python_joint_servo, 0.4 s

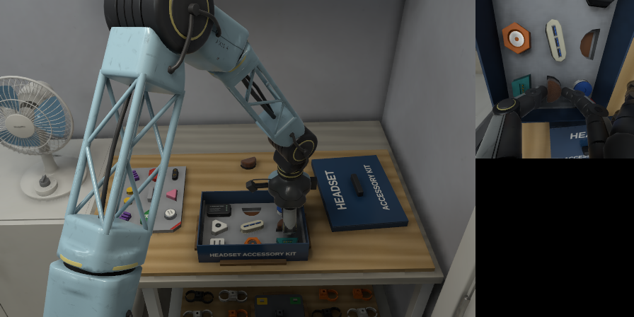R joints 30 36 -20 114 30 30 -60, 498 -433 61, 9 -2 -100, 97 -21 10, 24, tips 0 -26 177, 30 126 155, 0 22 179, -30 126 156. Torso joints 534. Base. Camera -302 -151 943, 77 -15 -63, -22 -98 -3
arm.servo_j([0.527, 0.633, -0.343, 1.996, 0.530, 0.519, -1.048])
arm.gripper.move(0.024)
arm.move_thumb(0.000, -0.026, 0.177)
arm.move_index(0.030, 0.126, 0.155)
arm.move_middle(0.000, 0.022, 0.179)
arm.move_ring(-0.030, 0.126, 0.156)
torso.move(0.534)
base.move(0.000, 0.000, 0.000)

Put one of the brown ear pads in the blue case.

arm.gripper.move(0.027)
arm.move_thumb(0.000, -0.027, 0.177)
arm.move_index(0.030, 0.127, 0.155)
arm.move_middle(0.000, 0.023, 0.179)
arm.move_ring(-0.030, 0.127, 0.156)
